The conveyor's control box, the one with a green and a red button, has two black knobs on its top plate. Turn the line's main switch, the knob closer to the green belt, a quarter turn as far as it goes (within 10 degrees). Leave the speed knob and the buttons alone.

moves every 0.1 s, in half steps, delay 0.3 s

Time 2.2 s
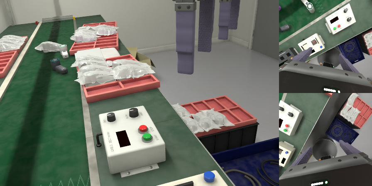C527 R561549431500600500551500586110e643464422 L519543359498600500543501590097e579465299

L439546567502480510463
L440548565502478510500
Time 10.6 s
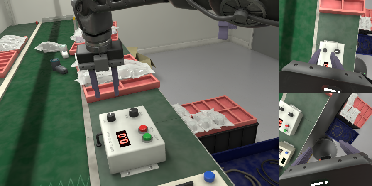C527 R561549431500600500551500586110e644464422 L471576407497597524599500514042e536505333

hold
hold
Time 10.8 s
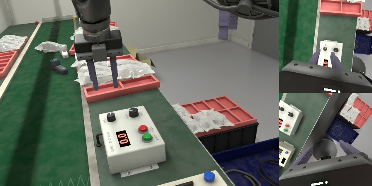C527 R561549431500600500551500586110e644464422 L471571406497597524599500514042e536504333

hold
hold
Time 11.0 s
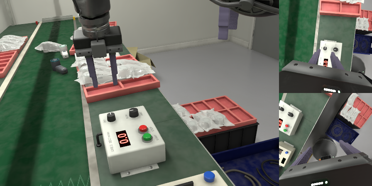C527 R561549431500600500551500586110e644464422 L471571406497597524599500514042e536504333

hold
hold
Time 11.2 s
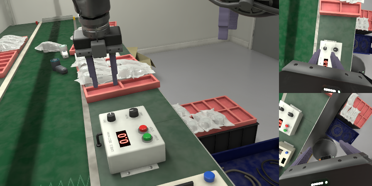C527 R561549431500600500551500586110e644464422 L471571406497597524599500514042e536504333

hold
hold
